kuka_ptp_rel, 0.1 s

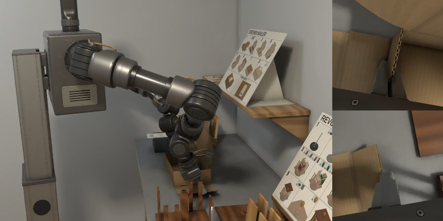R joints 72 34 -123 109 -43 -50 -15, 462 -244 46, 42 -3 -91, -16 -99 -5, 0. L joints 61 22 -100 85 -45 -40 -54, 545 131 18, 39 -8 -92, -21 -98 0, 3. Torso joints 850. Base. Camera -111 -1597 711, 30 93 -23, 95 -31 -3

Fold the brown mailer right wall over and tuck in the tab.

R: PTP_REL {A1 0.23, A2 0.40, A3 0.53, A4 0.78, A5 0.95, A6 0.29, A7 -0.28}
L: GRIP(4.3)
